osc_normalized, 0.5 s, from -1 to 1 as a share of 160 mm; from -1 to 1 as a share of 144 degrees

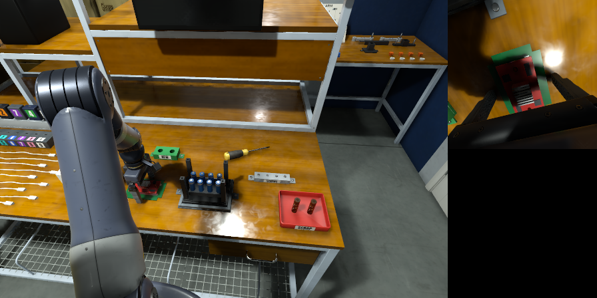R 499 185 14, -1 0 -100, -100 -1 1, 110. Base. Camera -9 -187 710, 72 11 -68, 13 -99 -3

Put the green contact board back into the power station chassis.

[0.000, -0.001, -0.006, 0.000, 0.000, 0.000, -0.30, 0.000, 0.000, 0.000]
